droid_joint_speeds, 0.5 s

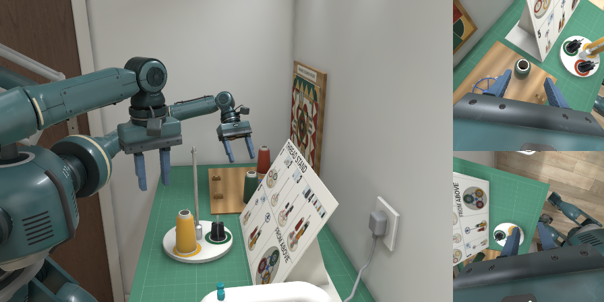R joints 144 13 -110 77 -38 98 103, 403 -34 305, 0 0 -100, -71 -71 0, 36. L joints -37 100 49 72 127 -84 -59, 467 504 165, 39 -47 -79, -77 -63 0, 68. Torso joints 217. Base. Camera 711 -650 605, -23 91 -33, 97 24 -1

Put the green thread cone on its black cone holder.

[0.00, 0.00, 0.00, 0.00, 0.00, 0.00, 0.00, 0.67, -0.14, 0.06, 0.00, -0.08, 0.09, 0.08, -0.11, 0.38, 0.001, 0.000, 0.000, 0.000]
